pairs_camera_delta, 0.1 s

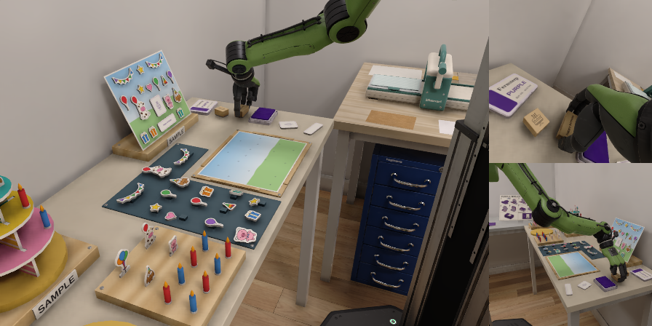R -8 -170 1275, -9 84 54, 37 -48 80, 47, tips 15 14 124, 23 75 125, 6 75 125, -10 41 59. Base. Camera 522, -1 -86 -51

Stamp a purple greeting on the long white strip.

position x=+0 y=-18 z=-11 grip=-15 thumb thumb_x=+2 thumb_y=+30 thumb_z=-7 index index_x=-2 index_y=-16 index_z=-3 middle middle_x=-1 middle_y=-16 middle_z=-5 ring ring_x=+0 ring_y=+1 ring_z=-2 | base forward=+0 left=+0 turn_left=+0.0
